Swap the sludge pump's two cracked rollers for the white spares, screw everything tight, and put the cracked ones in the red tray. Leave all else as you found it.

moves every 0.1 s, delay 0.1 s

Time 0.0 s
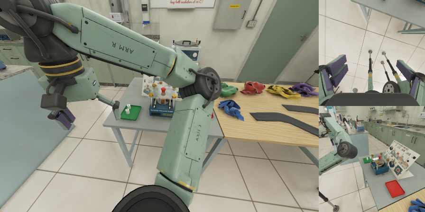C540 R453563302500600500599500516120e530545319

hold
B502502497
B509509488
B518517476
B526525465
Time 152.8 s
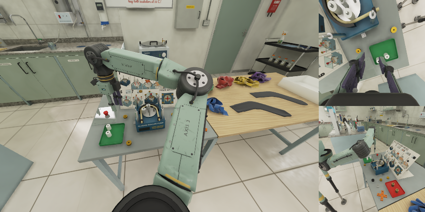C540 R439595355501600500477500403038e520548325

R464542491500502501500
R477547494
R488545497
R497535499
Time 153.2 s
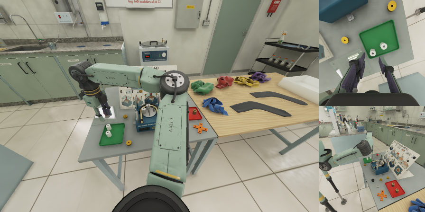C540 R425613352501600500475500403038e512555329

R500523500
R500512500
R500504500
hold
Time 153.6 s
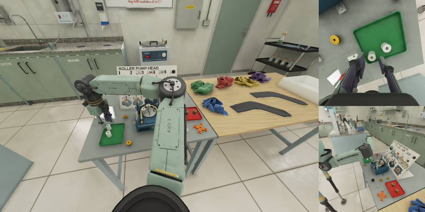C540 R424621352500600500475500403038e512558330

R501500500500501500500
hold
hold
R500505500
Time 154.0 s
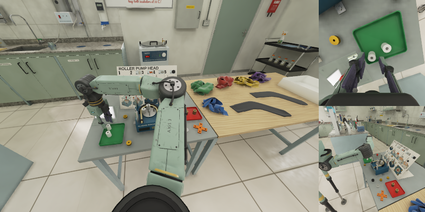C540 R425621352500600500474500403038e512558330

R500511500
R500514500
R500511500
R500506499
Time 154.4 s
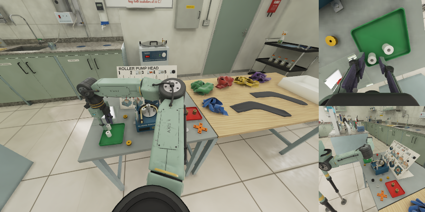C540 R425626352500600500474500403038e512560331

hold
hold
R500500501500500500477
hold
R500501500
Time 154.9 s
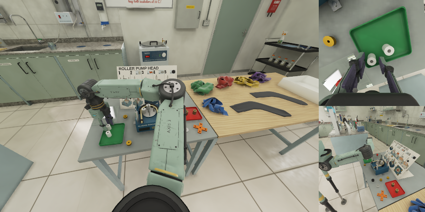C540 R425627352500600500474500403037e512561331

hold
hold
hold
hold
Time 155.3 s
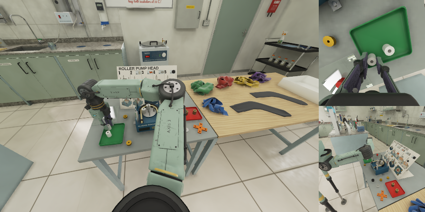C540 R425627352500600500474500403022e512561331

R500500500500500500492
hold
hold
hold
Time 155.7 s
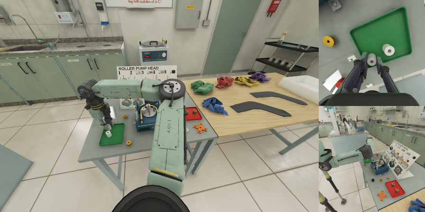C540 R425627352500600500474500403021e512561331

hold
R500489500
R502475500
R509460501
R518450503
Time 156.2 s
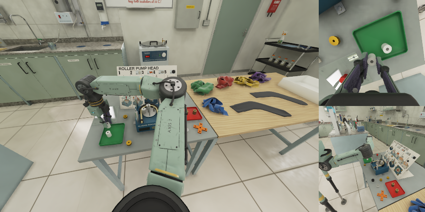C540 R426617352500600500474500403021e514556329

R530451505500500500500
R542456507500502500500
R551465508499512500500
R557472509499525499500e542498483
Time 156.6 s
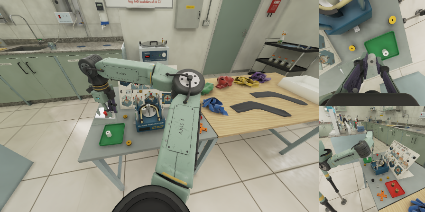C540 R443598354499600500467500406021e527548322

R559481509499539499500e542501481
R562488510499549499500e541493474
R563493509500554499500e540491470
R560498509500555499500e538502474
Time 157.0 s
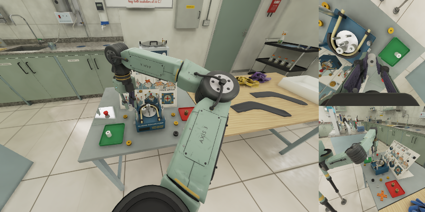C540 R469592358500600500415500447021e545546311

R550504508500550500500e529504479
R541508507499544500500
R524511503500529499500
R510513501500515499500
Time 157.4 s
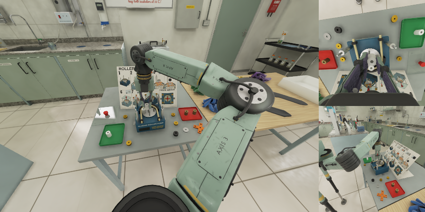C540 R486595360499600500400499506021e555547303

R502514501500506499500
R500512500
R499508500
R500503500
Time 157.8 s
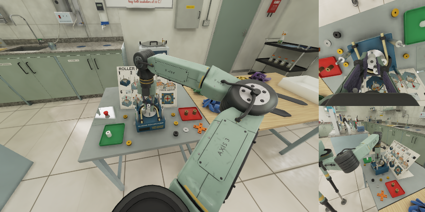C540 R487600360500600500401500512021e556548303

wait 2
R500500500
R500501500
R500508500
R500515500
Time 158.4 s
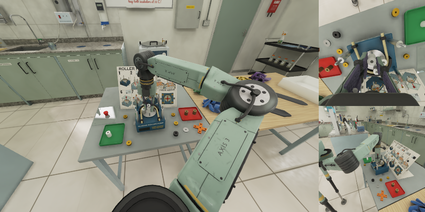C540 R487600360500600500401500511021e556549303

R500518500
R500516500500500500510
R500510500
R500505500
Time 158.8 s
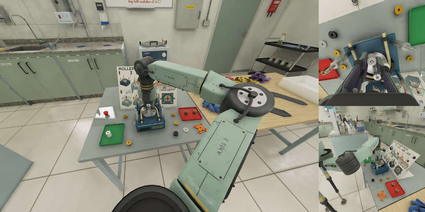C540 R487607360500600500401500511025e557551304

R500501500
hold
hold
R500488500
